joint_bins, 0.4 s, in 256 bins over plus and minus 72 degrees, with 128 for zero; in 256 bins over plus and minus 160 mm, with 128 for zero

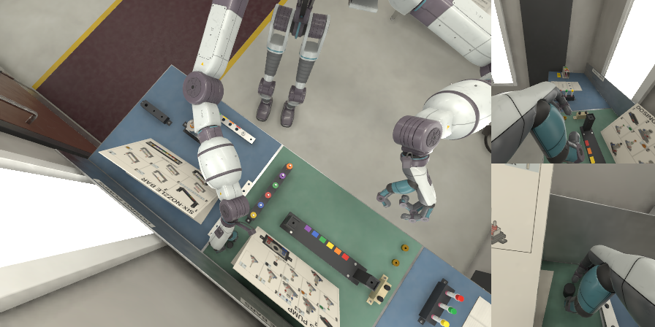R joints 76 13 -64 52 23 -61 89, 990 -66 881, 21 27 -94, 78 -63 0, 20, tips 21 31 153, 22 87 155, 9 54 93. L joints 84 69 -62 119 37 -86 128, 733 405 1215, 60 -22 -77, -35 -94 0, 25, tips 24 -27 133, 25 -89 136, 9 -55 93. Torso joints 531. Base. Camera 843 -16 2014, -18 -6 -98, -25 97 -1

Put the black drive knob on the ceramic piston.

128 126 128 125 128 129 128 19 128 131 128 129 124 128 128 128 128 128 128 128 128 128 128 128 52 128 128 128 128 128 128 128 128 128 128 128 128 128
